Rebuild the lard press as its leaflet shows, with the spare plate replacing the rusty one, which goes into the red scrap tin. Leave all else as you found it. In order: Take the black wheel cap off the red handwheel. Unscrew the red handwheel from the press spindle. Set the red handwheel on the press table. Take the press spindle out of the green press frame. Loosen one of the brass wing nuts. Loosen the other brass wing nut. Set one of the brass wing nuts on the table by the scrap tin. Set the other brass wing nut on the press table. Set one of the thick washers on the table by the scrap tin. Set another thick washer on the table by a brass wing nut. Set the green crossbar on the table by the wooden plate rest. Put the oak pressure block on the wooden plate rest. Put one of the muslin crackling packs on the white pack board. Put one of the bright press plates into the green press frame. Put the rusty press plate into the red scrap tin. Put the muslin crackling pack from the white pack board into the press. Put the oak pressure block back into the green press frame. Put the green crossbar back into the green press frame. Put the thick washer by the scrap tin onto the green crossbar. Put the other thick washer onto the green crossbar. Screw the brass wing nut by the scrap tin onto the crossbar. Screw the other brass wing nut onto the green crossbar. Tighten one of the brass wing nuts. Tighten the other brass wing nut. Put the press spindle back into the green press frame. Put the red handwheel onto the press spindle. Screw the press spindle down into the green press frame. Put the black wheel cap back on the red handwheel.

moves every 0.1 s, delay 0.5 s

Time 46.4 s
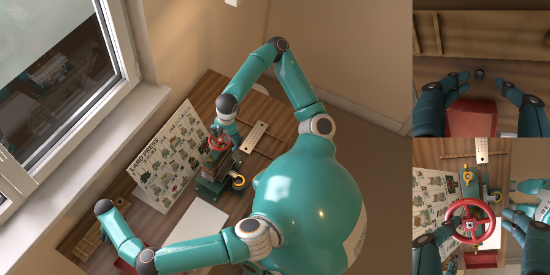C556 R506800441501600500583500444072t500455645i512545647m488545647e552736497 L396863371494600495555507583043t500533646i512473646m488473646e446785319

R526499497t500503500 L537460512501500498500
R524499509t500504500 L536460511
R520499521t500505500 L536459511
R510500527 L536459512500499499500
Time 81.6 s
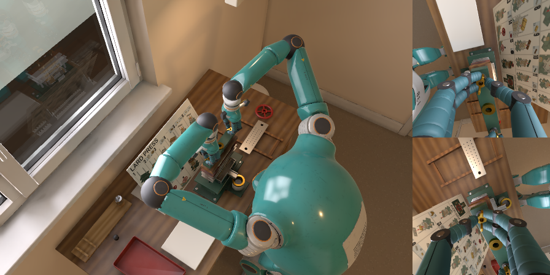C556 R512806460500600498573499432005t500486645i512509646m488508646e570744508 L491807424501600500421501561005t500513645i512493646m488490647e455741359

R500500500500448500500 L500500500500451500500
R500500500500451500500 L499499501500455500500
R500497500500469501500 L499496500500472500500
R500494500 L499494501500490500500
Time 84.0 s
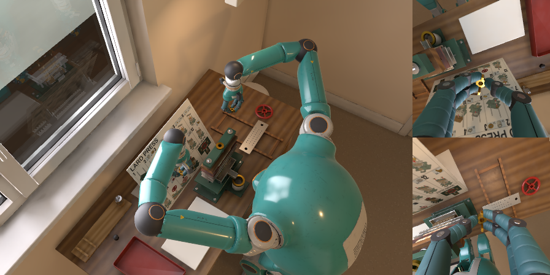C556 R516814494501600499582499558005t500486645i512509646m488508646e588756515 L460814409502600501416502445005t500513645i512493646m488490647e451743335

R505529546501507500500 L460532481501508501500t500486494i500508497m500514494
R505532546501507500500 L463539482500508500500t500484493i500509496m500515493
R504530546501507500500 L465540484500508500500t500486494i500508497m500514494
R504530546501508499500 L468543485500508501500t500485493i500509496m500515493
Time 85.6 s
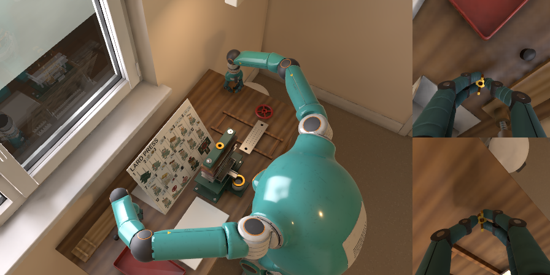C556 R524868563504600501598496521005t500486645i512509646m488508646e574783516 L411869386503600502402503480005t500513645i512493646m488490647e444774330

R499512499 L500512500500500501500
R500514499 L500513500
R500512500 L500511500
R500507500 L500507500
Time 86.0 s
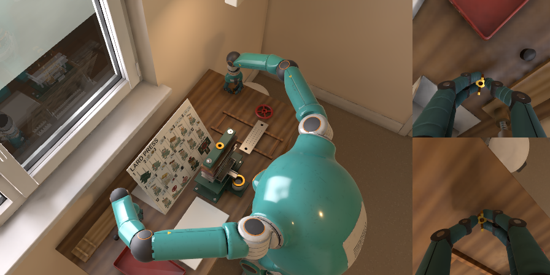C556 R524868563504600502598496520005t500486645i512509646m488508646e574784516 L411869386503600502402503480005t500513645i512493646m488490647e444774330

R500504500t500512495i500489495m500490496 L500504500t500491496i500505498m500511495
Rt500504499i500496499m500496499 Lt500497499i500502499m500504499
R500503500t500499500i500501500m500501500 L500503500500500500500t500501500i500499500m500499500
R500502500t500497501i500502500m500502500 L500502500t500502500i500498500m500498500
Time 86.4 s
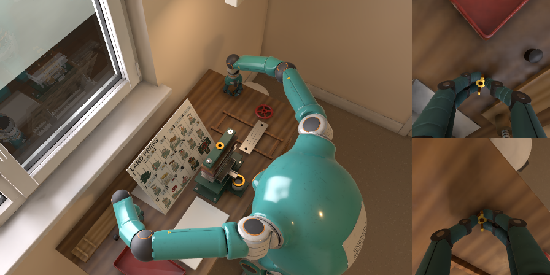C556 R524874563504600502598496520005t500487644i512509646m488508646e572787515 L411874386502600502402503480005t500513645i512493646m488490647e444777331

R500501500t500496500i500503499m500503499 L500500500t500504500i500497500m500496500
R500494500t500495501i500504500m500504500 L500493500t500505500i500496500m500495500
R500486500t500489501i500510500m500510500 L500485500t500510501i500487500m500489500
R500480501m500510500 L500480500t500507500i500489500m500492500
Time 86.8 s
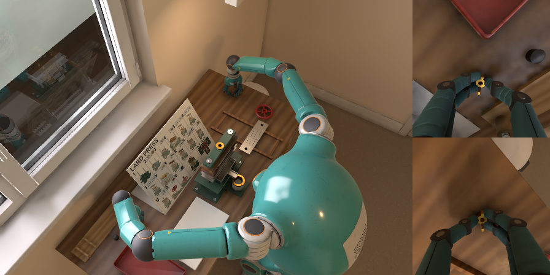C556 R524874563504600502598496520006t500486644i512510647m488510647e572787515 L411874386502600502402502480006t500514645i512492646m488489647e444777332

R500483500t500497500i500506500m500506500 L501482499t500502500i500492500m500495500
R500490500t500501500i500502500 L501489500t500499500
hold
hold
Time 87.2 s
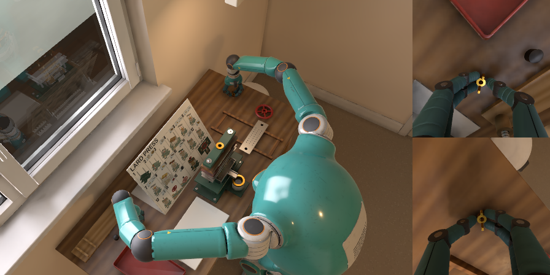C556 R524871563504600502598496520017t500481645i512515646m488515646e573785516 L411871386502600502402502480018t500520645i512487646m488483647e444775330

hold
hold
Lt500508503i500493503m500493502
R500500500 Lt500525505i500476505m500476504
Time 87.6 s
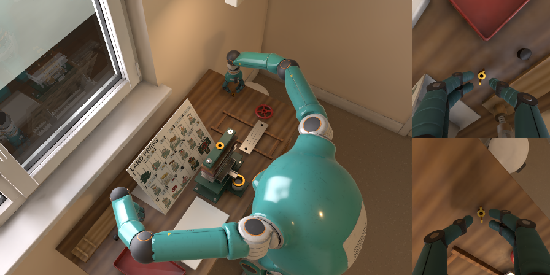C556 R524866563504600502598496520026t500478645i512521646m488521646e575782516 L411866386502600502402502480026t500522645i512479646m488479647e444772329

Lt500538503i500459502m500460502
Lt500541498i500458497m500460498
Li500469495m500469495
Lt500517495m500483496
Lt500508497
hold
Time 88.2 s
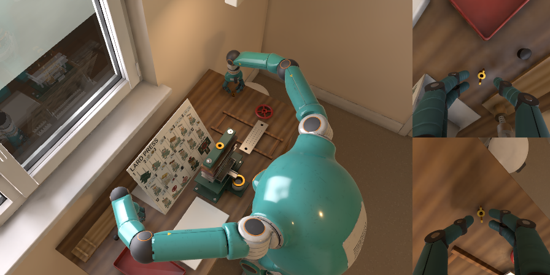C556 R524866563504600502598496520026t500478645i512521646m488521646e574782516 L411866386502600502402502480071t500544650i512457651m488457651e444772329

hold
hold
Rt500492503i500508503m500508503
Rt500475506i500525505m500525505
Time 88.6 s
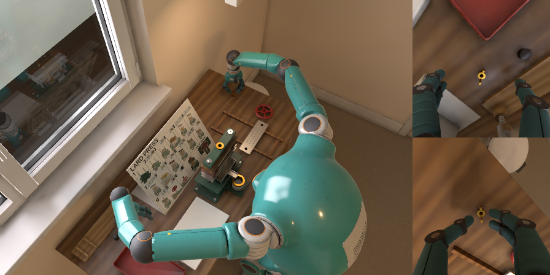C556 R524866563504600502598496520026t500478645i512521646m488521646e574782516 L411866386502600502402502480126t500573646i512427647m488427647e444772329

Rt500460503i500541502m500542502
Rt500458498i500542498m500542498
Rt500471495i500530495m500530495
Rt500484496
hold
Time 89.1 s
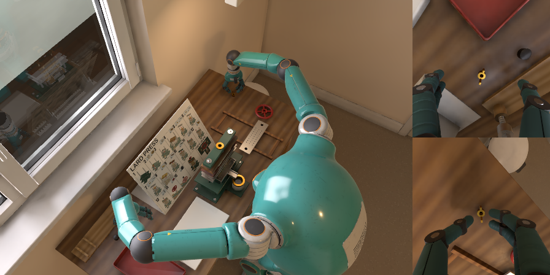C556 R524866563504600502598496520035t500474647i512525648m488525648e574782516 L411866386502600502402502480126t500576645i512426647m488426647e444772329

hold
R499491488500502500500t500504500i500497500m500496500 L506486503500503500500t500494501i500504500m500504500
R498481476500505500500t500512500i500488500m500488500 L514470507500506500500t500487501i500512500m500512500
R497472465501508500500t500511499m500488500 L520458510500508500500t500488500i500512500m500512500
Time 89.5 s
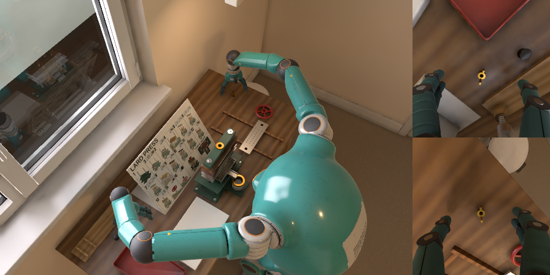C556 R524866563504600502598496520124t500429647i512570648m488570648e574782516 L411866386502600502402502480126t500576645i512426647m488426647e444772329

R496469458500510501500t500509499i500490499m500489499e521471501 L523456510500509500500t500490499i500511499m500511499e505474494
R495467455500510501500t500507499i500490499m500489499 L524454511500510500500t500493500i500511500m500511500
R496467454499510500500t500506500i500489500m500489500 L524454512500510500500t500495500i500511500m500511500
R496468454499510500500t500506500i500488500m500488500 L525455512500510500500t500495500i500512500m500512500
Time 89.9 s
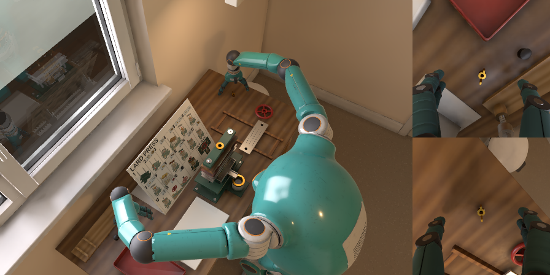C556 R523864560504600502598496518126t500428646i512571647m488570647e578778517 L413862387502600502402502483126t500572646i512429647m488429647e445769327

R495467454499510501500t500507500i500488497m500487495 L525454512500509500500t500494499i500511497m500512497
R495467454499510501500t500508500i500488493m500488491 L525455512499509499500t500492499i500512492m500512492
R495467454499510500500t500509500i500487486m500486485 L525456512499510499500t500492500i500513486m500513486
R495468455499510500500t500509498i500488487m500489489 L522461511500509500500t500491498i500512487m500512487e506480505
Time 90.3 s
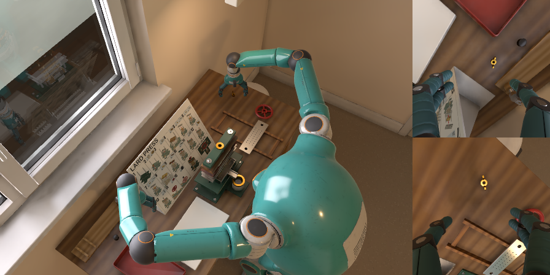C556 R522850542503600502600497504097t500440646i512556646m488555646e587767517 L423843391501600502400501497097t500559646i512445647m488445647e447758325

R494468454499510500500t500509494i500489491m500489493 L519468510500507500500t500491495i500511492m500511492e505484504
R495468455499510500500t500509491i500490497m500490498 L520479510500506499500t500491491i500510497m500510497e503489508
R495468455500510501500t500510487i500494499m500494499 L523488511500505499500t500489487i500506499m500506499e501494509
R495468454500510501500t500511489i500495500m500495500 L532490516500507500500t500489489i500506499m500506499e501493513
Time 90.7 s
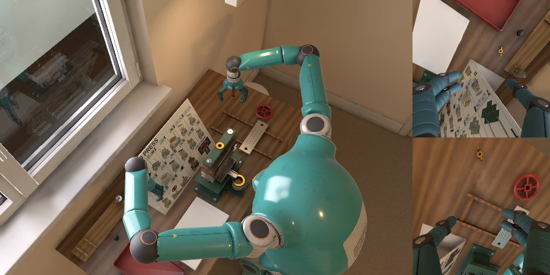C556 R520836521502600501599498489073t500449646i512540642m488538640e591761516 L434823397501600502401501511073t500551645i512461641m488461641e449750325

R495468454499510500500t500509493i500495500m500496500 L541488520500509500500t500491493i500505499m500505499e502490518
R495469455499510500500t500507497m500497500 L546487522500509500500t500493498i500504500m500504500e504487524
R495469454499510500500t500506500e479483493 L547487523500509500500t500494500m500502500
R495471453499510500500t500507500e477482492 L547487523500510500500t500494500
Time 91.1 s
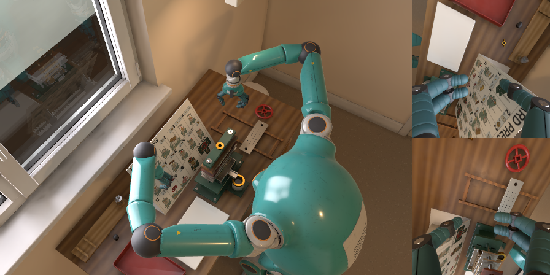C556 R517822501501600500597499474047t500461639i512526631m488524631e589756515 L443811401502600502402501521048t500539638i512474631m488475631e450745328

R495476454499510500500t500504499i500499499m500499499e474483490 L546487522500510500500i500501500
R496489461499508501500t500506498i500496498m500496498 L546489522500509500500t500494498i500503499m500504499
R497502470499506500500t500500499i500499500m500499500 L545492521500509500500t500499500i500501500m500501500
R498514483499505500500t500504499i500496499m500497499 L537498518500508500500t500496498i500504498m500504498
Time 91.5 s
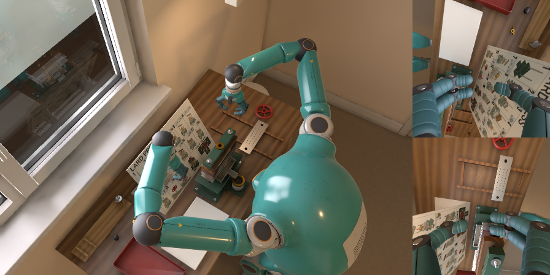C556 R515808481500600500592500460031t500472629i512521631m488520631e581749512 L461806410501600501406501533031t500527629i512479630m488480630e452740337

R499522493t500500501i500502501m500502501 L526507513500506499500t500500501i500499501m500498501
R500517498 L514517507500504499500i500498501m500498501
L505522503501503500500
Rt500499501 L501516501
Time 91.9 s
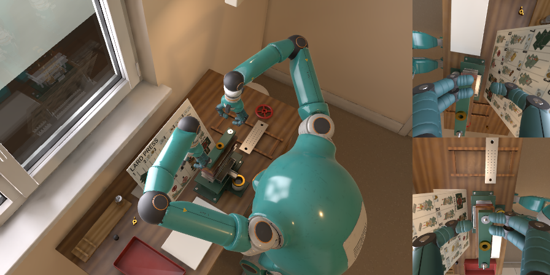C556 R513801463500600499586500448022t500479628i512518630m488518629e571744509 L481801419501600501412500547023t500521629i512481630m488482630e456735352

R500500501500501500500 Lt500501500
hold
L500500500
R500501500 L500501500
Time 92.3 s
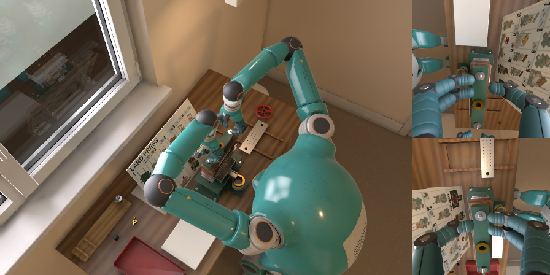C556 R513807460500600499584500446022t500480629i512519630m488519630e569747509 L491805424501600501416501554023t500520629i512481631m488481631e457737359

R500505500 L501505499
R500510501 L501510499499500500500
R500512501 L501512500
R499511501 L500511501
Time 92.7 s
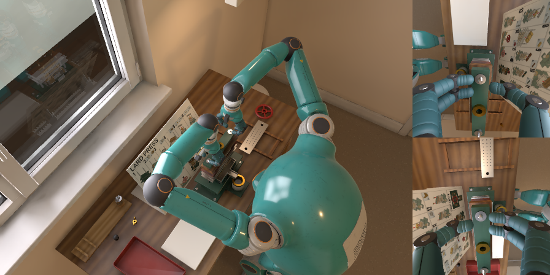C556 R513807460500600499583500445023t500479630i512520630m488520630e569747509 L491808424501600501416500555024t500521629i512480631m488480631e456737359

R500508500 L500509500
R500506500 L500507499
R500503500
hold
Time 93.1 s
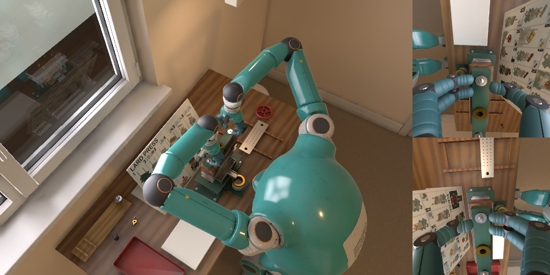C556 R513810460500600499583499445023t500479630i512520630m488520630e569748510 L491811424501600501416501555024t500521629i512480631m488480631e456739360

Rt500504500i500496500m500496500 Lt500496501i500504501m500504501
Rt500505501 Lt500495501
Ri500496501m500496501 L499503500i500505500m500505500
Rt500503501i500496501m500496501 Lt500497500i500505500m500505500
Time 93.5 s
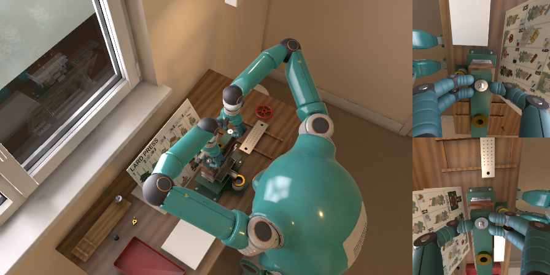C556 R513813460500600499583500445023t500479629i512520630m488520630e568749510 L491813424501600501416500555024t500521629i512481630m488481630e455740361

Rt500497501i500496501m500496501 Lt500502500i500505500m500505500
R500503500t500497500i500495500m500498500 Lt500502500i500500501m500500501
Ri500495500m500501500 Lt500499499i500501499m500501499
Rt500501500i500499500m500499500 Lt500495498i500501499m500501499
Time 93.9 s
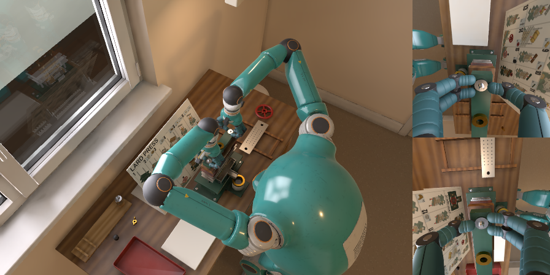C556 R513813460500600499583500445016t500483629i512516630m488516630e568749510 L491813424501600501416500555016t500517629i512484630m488485630e455740361

Rt500504499m500498499 Lt500494498i500502499m500502499
Ri500499499m500497499 Lt500495498m500503499
Rt500504499i500497499m500496499 Li500504499m500504499
Rt500504499m500495499
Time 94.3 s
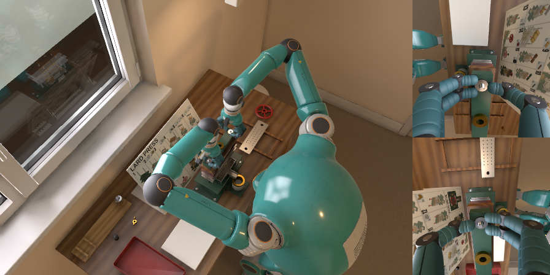C556 R513813460500600499583500445014t500481629i512512630m488514630e568749510 L491813424501600501416500555015t500518629i512487630m488487630e455740361

Rt500505498m500495498 L500502500
R499498500i500496498m500494498 L500499500
R499495501 L500495500
R500491500 L500491500
R500488500500500501500 L500489500t500494498i500505498m500505498
R500485500 L500484500
R500481501e504490497 L499479500e504489494
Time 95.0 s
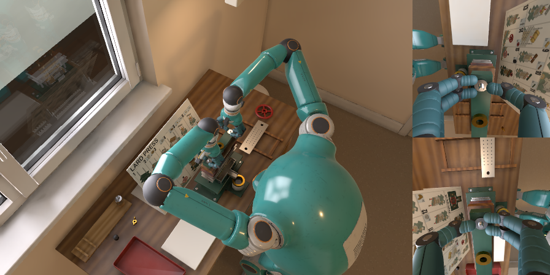C556 R513813460500600499583499445013t500483629i512512630m488514630e568749510 L491813424501600501416501555014t500517628i512486630m488486630e455740361

R501479505e507489497 L495478497e503489490
R503482511 L489482491e499494485
R505496522 L479496484e493502477
R507512532 L470513478e488510470
